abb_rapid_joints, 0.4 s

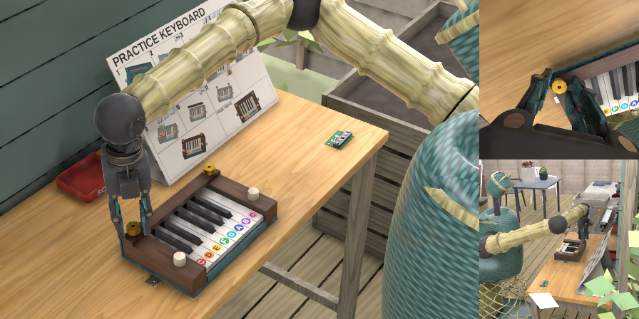R joints 111 1 83 92 -68 -83 -53, 605 281 89, 0 0 -100, -63 -77 0, 34. Torso joints 429. Camera -189 1017 1049, 47 -64 -61, -80 -60 0
MoveAbsJ [111.4,1.2,83.2,92.0,-68.5,-83.4,-52.5], vmax, fine, tool0;
g_MoveTo 34.3;
Set_torso [429.1];

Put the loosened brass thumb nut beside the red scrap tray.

MoveAbsJ [116.3,0.4,77.7,91.8,-62.8,-78.5,-5.5], vmax, fine, tool0;
Set_torso [430.4];
